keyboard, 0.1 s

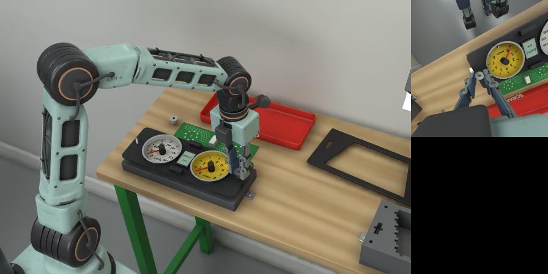R -22 1102 997, 0 100 0, -76 0 65, 22. Base. Camera 1163, -6 70 71, 100 9 0

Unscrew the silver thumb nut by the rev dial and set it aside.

> q11 x10
